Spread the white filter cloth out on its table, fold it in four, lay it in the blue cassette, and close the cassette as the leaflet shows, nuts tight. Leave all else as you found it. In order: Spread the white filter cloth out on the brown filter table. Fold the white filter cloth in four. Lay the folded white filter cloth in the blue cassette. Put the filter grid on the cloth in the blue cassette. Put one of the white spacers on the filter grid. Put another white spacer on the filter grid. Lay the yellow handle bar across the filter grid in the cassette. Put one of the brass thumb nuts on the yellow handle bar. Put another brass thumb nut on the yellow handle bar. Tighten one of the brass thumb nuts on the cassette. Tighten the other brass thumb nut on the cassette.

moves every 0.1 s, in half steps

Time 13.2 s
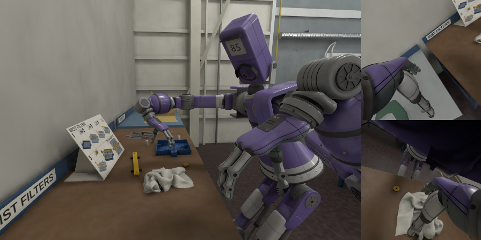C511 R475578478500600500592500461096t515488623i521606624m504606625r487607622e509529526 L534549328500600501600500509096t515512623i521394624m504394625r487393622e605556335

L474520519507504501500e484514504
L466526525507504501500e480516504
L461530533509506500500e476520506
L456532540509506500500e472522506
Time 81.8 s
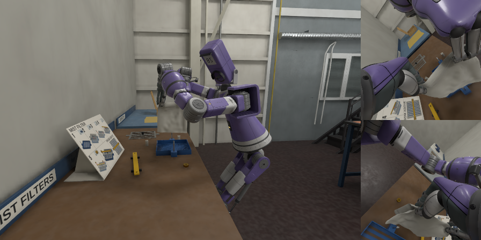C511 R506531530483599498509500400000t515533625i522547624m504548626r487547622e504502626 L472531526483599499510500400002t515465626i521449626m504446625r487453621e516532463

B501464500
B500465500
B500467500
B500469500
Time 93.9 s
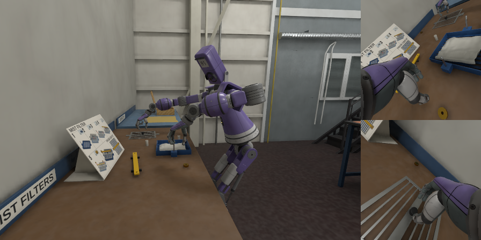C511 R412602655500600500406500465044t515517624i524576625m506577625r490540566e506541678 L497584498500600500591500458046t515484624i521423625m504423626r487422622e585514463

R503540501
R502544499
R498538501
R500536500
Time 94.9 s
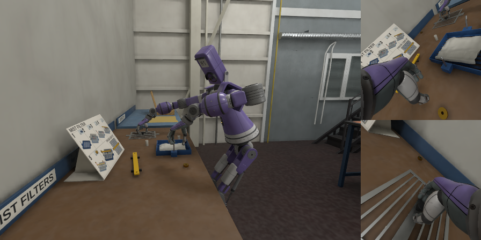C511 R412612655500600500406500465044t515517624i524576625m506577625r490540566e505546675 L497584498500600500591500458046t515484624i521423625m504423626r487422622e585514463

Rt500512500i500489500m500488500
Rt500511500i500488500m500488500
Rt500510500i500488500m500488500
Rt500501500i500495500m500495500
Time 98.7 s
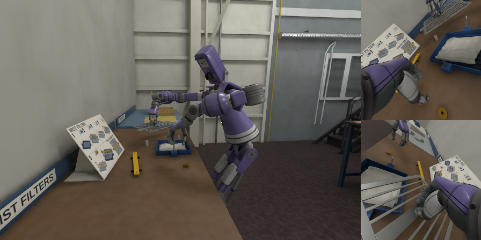C511 R452576591500600501478501403012t516532624i524556624m504562626r490543555e501533672 L497584498500600500591500458046t515484624i521423625m504423626r487422622e585514463

R587508430500464500500
R587510430501464497500i497490496
R587510430501462497500e484506463
R583510431500462500500t500530486i497491496e484504459
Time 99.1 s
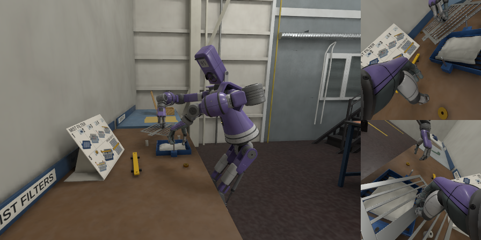C511 R470578577501600501504501400011t516533623i523555624m504562626r490543555e498535666 L497584498500600500591500458046t515484624i521423625m504423626r487422622e585514463

R581510435500464500500e485506456
R573518442499470498500e488514457
R557526455499476498500e491518464
R533518473
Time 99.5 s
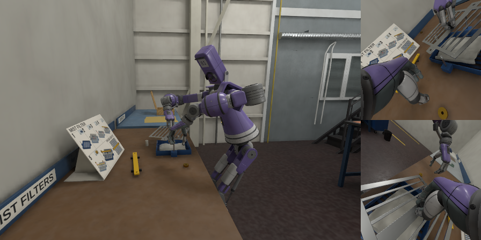C511 R484582565500600501526501403011t515533623i523555624m504562626r490543555e496538657 L497584498500600500591500458046t515484624i521423625m504423626r487422622e585514463

R512506489
R502498499500500500500t500530487m501478488
hold
R500500500500498500500
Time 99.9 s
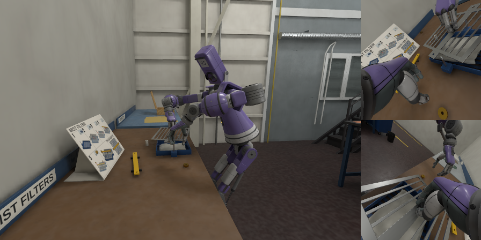C511 R486583563500600501528501404011t513532623i522553623m510563626r490543555e495538656 L497584499500600500591500458046t515484624i521423625m504423626r487422622e585514463

R500502500500488500500t502529487i499496498m495479489
R503510501504478500500t505517492i499494498m497492497
R503512501504472500500t505515494i500494498m499493498
R504512500504472500500t503492504i502507503m502506504r500497511
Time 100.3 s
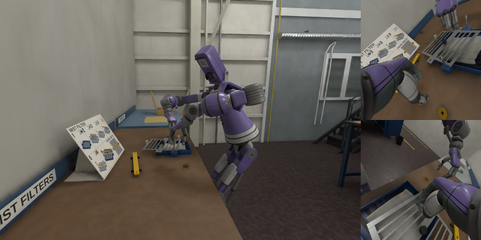C511 R487584563500600503537503407000t513545619i522551622m505552622r490543555e495539653 L497584498500600500591500458046t515484624i521423625m504423626r487422622e585514463

R503506501502482499500t502490505m501506503r500497510
hold
Rr500500503
Rt500499500r500500501
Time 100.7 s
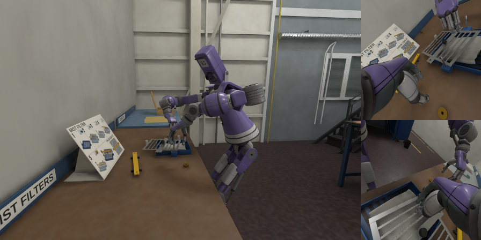C511 R487585564500600504547503412008t515535625i524558625m506558625r490540566e495540651 L497584498500600500591500458046t515484624i521423625m504423626r487422622e585514463

hold
Rt500499500i500502500m500502500
R491498500500502500500t500493500i500507500m500507500
R481494499500506500500t500487500i500512500m500512500
R475496500498518501500t500484500i500516500m500516500
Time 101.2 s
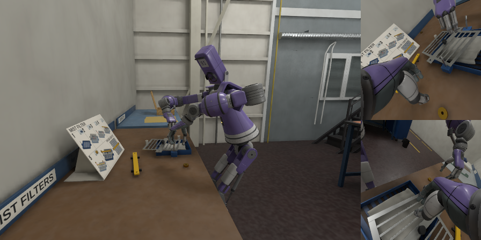C511 R485585564500600504545503411021t515529624i524565625m506565625r490540566e494540651 L497584498500600500591500458046t515484624i521423625m504423626r487422622e585514463

R474500498498530501500
R472504499498538501500
R470506500498538501500
R468508499498538501500t500499500
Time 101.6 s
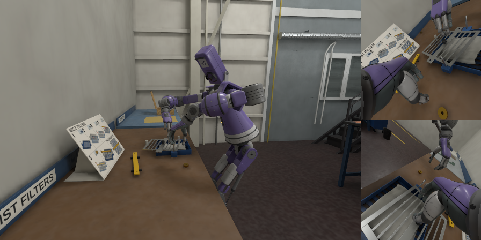C511 R479586563501600502520502402044t515518624i524576625m506577625r490540566e495540654 L497584498500600500591500458046t515484624i521423625m504423626r487422622e585514463

R465508499498538501500
R468508499496540502500e502494512
R470510500496538502500e503492514
R470518500498534501500
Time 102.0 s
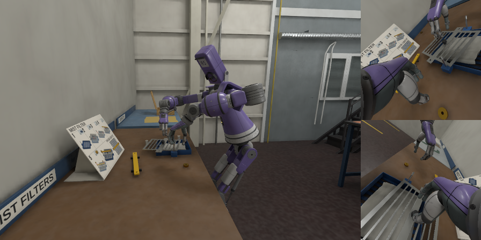C511 R472587563500600500493500400044t515518624i524577625m506577625r490540566e496539657 L497584498500600500591500458046t515484624i521423625m504423626r487422622e585514463

R470530498498526501500
R478528498498516501500
hold
hold
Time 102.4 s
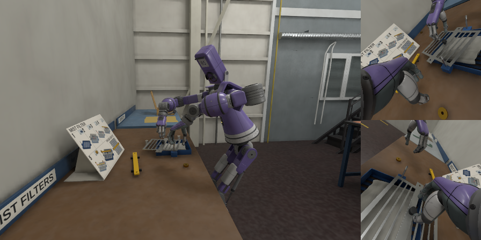C511 R468592563500600500483500401044t515518624i524577625m506577625r490540566e496541656 L497584498500600500591500458046t515484624i521423625m504423626r487422622e585514463

hold
hold
R498520501
R498538501
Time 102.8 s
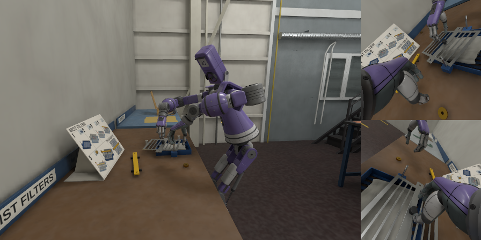C511 R468594563500600500483500401044t515518624i524577625m506577625r490540566e496541656 L497584498500600500591500458046t515484624i521423625m504423626r487422622e585514463

R498546501
R500540500
R500538500
R500534500
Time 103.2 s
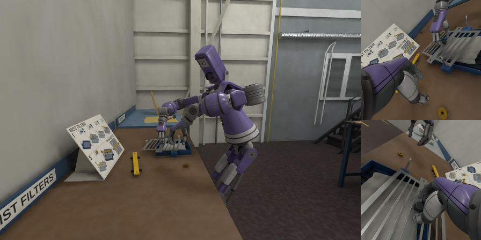C511 R468602563500600500483500401044t515518624i524577625m506577625r490540566e497546656 L497584498500600500591500458046t515484624i521423625m504423626r487422622e585514463

R500520500
R500508500
hold
hold
Rt500506500i500495500m500495500
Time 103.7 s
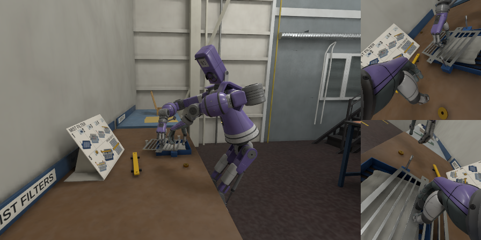C511 R468604563500600500483500401044t515518624i524576625m506576625r490540566e497548655 L497584498500600500591500458046t515484624i521423625m504423626r487422622e585514463

Rt500511500i500490500m500489500
Rt500512500i500489500m500488500
Rt500511500i500489500m500488500
Rt500503499i500498500m500498500
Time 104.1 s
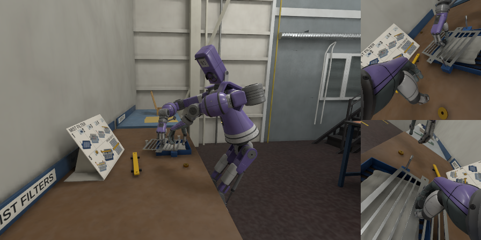C511 R468604563500600500483500401019t515529625i524564625m507563626r490540566e498547655 L497584498500600500591500458046t515484624i521423625m504423626r487422622e585514463

Rt501515495i499494498m499494497r500500498
Rt503531486i498487495m499487493r500500497
Rt505540479i497481492m499481490r500500497
Rt505538480i497481492r500500497
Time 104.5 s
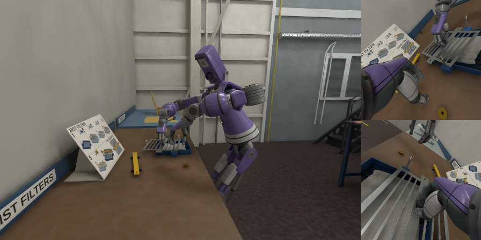C511 R468604563500600500483500401015t515533623i524564625m506563624r490540563e498548655 L497584498500600500591500458046t515484624i521423625m504423626r487422622e585514463

Rt505538480i497478491m499480490r500500497
R501498497r500500497
Rr500500497
Rm502486493r500501497
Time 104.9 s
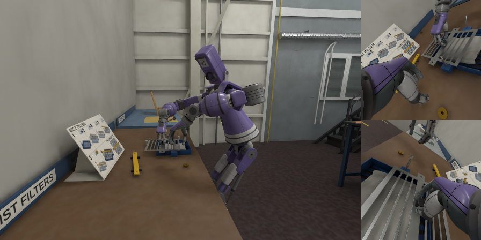C511 R468604563500600500483500401010t516535623i528564625m503557622r490540559e497548655 L497584498500600500591500458046t515484624i521423625m504423626r487422622e585514463

Ri492477490m502488494
hold
Ri492475489m501488494r500501498
hold
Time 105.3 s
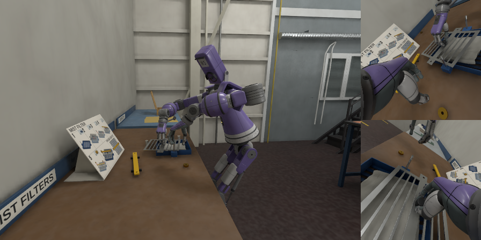C511 R468604563500600500483500401011t518536623i522567626m504556622r490542557e497548655 L497584498500600500591500458046t515484624i521423625m504423626r487422622e585514463

Rt500529486i496475490m502492497
Rt499527487m501494498r500501499
R500500500500500500500t499531484i499473489m500493497
Rt502530485m500495498
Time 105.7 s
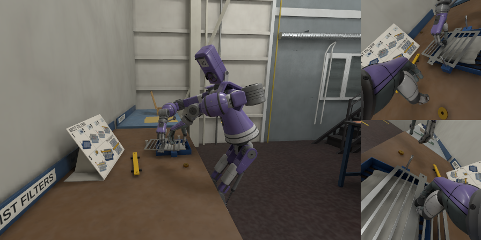C511 R468604563500600500483500401009t515537622i520566625m505554621r490543555e497548655 L497584498500600500591500458046t515484624i521423625m504423626r487422622e585514463

Rt501516494i500486496m500498499
R502498499t504495502i503502501m500502501
Rt502482505i502516504m500508502r500498504
Rt501480504i502517502m500513503r500499505
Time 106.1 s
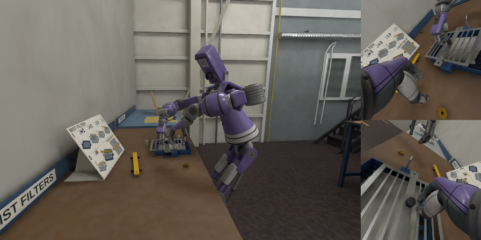C511 R468604563500600500483500401013t516534623i521567625m506559623r490542557e497547655 L497584498500600500591500458046t515484624i521423625m504423626r487422622e585514463

Rt500486502i502508500m501513502r500499505
Ri502501500m500508502r500499506
Ri501498500m500503501r500499505
Rm500501501r500499504
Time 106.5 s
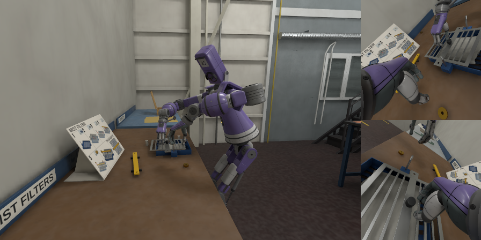C511 R468604563500600500483500401030t515525624i523571625m506569625r490540564e497547655 L497584498500600500591500458046t515484624i521423625m504423626r487422622e585514463

R502500499
R504500498r500500501
R505500497
hold
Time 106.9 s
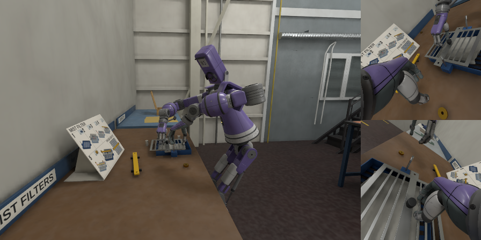C511 R469604562500600500483500401031t515524624i523570625m506570625r490540566e497547655 L497584498500600500591500458046t515484624i521423625m504423626r487422622e585514463

R503500496
hold
R500500500
hold
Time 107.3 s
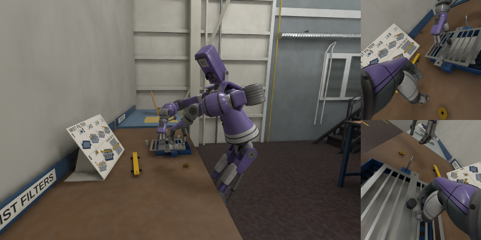C511 R469604562500600500483500401031t515524624i523570625m506570625r490540566e497548655 L497584498500600500591500458046t515484624i521423625m504423626r487422622e585514463

hold
R504500503t500503501i500496500m500495500
R507500505
R507500505t500504500i500496500m500495500
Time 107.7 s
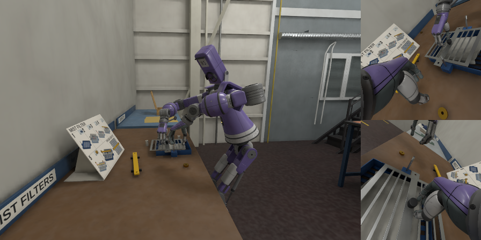C511 R470604563500600500483500401024t516527625i523567625m506565625r490540566e498548655 L497584498500600500591500458046t515484624i521423625m504423626r487422622e585514463

R505500504t499505500i500495500m500497500
Rt500506499i500498500m500497499
R501500502t501519494i499492497m500491496r500500498
Rt500503499i500498499m500498499r499500500
